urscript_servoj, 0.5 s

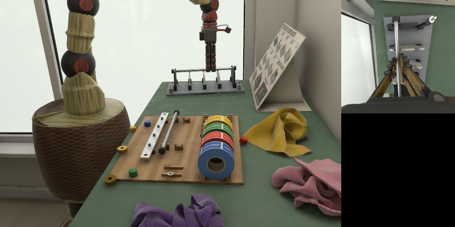R joints -38 14 23 87 1 56 -152, 492 370 91, -1 0 -100, 18 -98 -1, 11. Torso joints 88. Camera 690 -1101 450, -25 90 -36, 97 24 -7
servoj([-0.6704, 0.2423, 0.4023, 1.5244, 0.0096, 0.9688, -2.6604])
rq_move(234)
set_torso([0.088])

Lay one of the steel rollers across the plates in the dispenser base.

servoj([-0.6689, 0.2643, 0.4312, 1.5347, 0.0114, 0.9077, -2.6633])
rq_move(255)
